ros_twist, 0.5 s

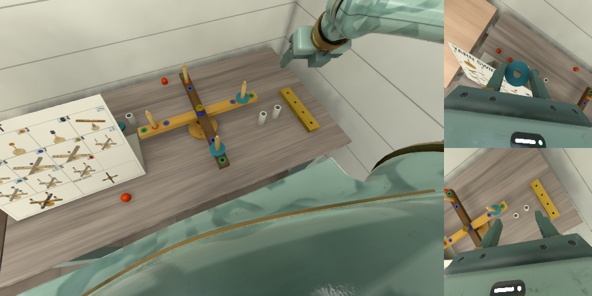R 413 -380 316, 47 -17 -86, -35 -94 -1, 68. L 591 347 363, 47 17 -87, 34 -94 0, 49. Base. Camera 100 -26 638, 43 -18 -89, -39 -92 0

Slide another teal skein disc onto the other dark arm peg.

right_twist: {linear: {x: 0.000, y: 0.000, z: 0.000}, angular: {x: 0.00, y: 0.00, z: 0.00}}
right_gripper: {position: 0.068}
left_twist: {linear: {x: 0.000, y: 0.000, z: 0.000}, angular: {x: 0.00, y: 0.00, z: 0.00}}
left_gripper: {position: 0.039}
cmd_vel: {linear: {x: -0.008, y: 0.140}, angular: {z: -0.568}}
